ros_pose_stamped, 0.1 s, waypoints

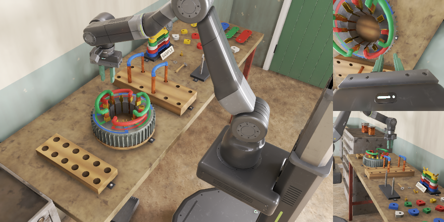R 622 74 177, 2 1 -100, 93 37 2, 27. Base. Camera -65 776 891, 37 -64 -67, -84 -54 5
pose: {position: {x: 0.6221, y: 0.0740, z: 0.1772}, orientation: {x: 0.562, y: 0.827, z: 0.009, w: 0.003}}
gripper: {position: 0.0274}
base: {forward: 0.0000, left: 0.0000, turn_left: 0.000}

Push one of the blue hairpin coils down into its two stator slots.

pose: {position: {x: 0.6591, y: -0.0884, z: 0.1766}, orientation: {x: 0.670, y: 0.742, z: 0.002, w: 0.001}}
base: {forward: 0.0007, left: -0.0006, turn_left: 0.001}
